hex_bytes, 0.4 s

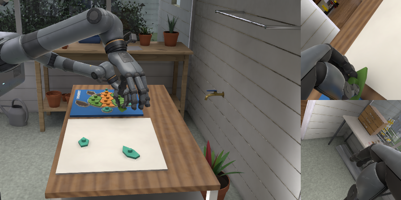R -40 330 903, 0 100 0, 62 0 -79, 96, tips 17 -13 122, 29 106 123, 6 107 125, -18 107 121. L -132 676 1713, 1 100 0, -95 1 32, 11, tips 16 -32 123, 25 -59 125, 6 -60 124, -13 -42 57. Base. Camera 1560, 2 35 94, 100 -4 0

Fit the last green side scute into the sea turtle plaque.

8027FD7FE8008008000008008008008008008008008008008008008004F3BB98097F5804B5BFFF800800800800800800800800800800800800800800800
